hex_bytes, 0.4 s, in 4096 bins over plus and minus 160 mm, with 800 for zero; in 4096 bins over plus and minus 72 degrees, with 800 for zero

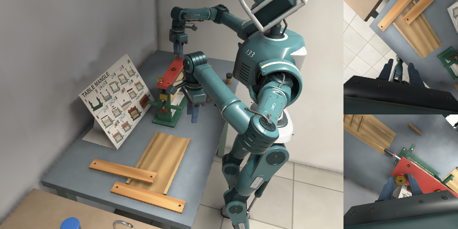R 33 696 1436, 0 100 0, 47 0 -88, 37. L 72 645 843, 0 100 0, -27 0 96, 40. Base. Camera 952, 0 61 80, 100 0 0

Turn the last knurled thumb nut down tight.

7FD8038027FE8017FAD9E800800800800800800A1F800800800
